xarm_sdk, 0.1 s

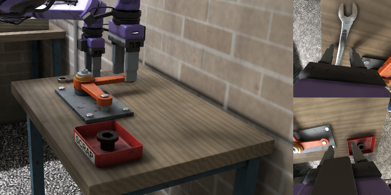R 483 -262 148, 0 0 -100, 7 -100 0, 58. L 535 133 26, 0 0 -100, 7 -100 0, 50. Base. Camera 103 -1148 450, 42 84 -35, 90 -43 5
right.set_servo_cartesian([483.5, -261.9, 147.9, 180.0, 0.1, 4.0])
right.set_gripper_position(527)
left.set_servo_cartesian([534.8, 133.0, 26.2, -179.9, 0.2, 4.1])
left.set_gripper_position(453)
base.move(0.0, 0.0, 0.0)

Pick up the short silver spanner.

right.set_servo_cartesian([483.6, -262.4, 147.8, 180.0, 0.1, 4.0])
left.set_servo_cartesian([534.5, 133.5, 13.8, -180.0, 0.2, 4.5])
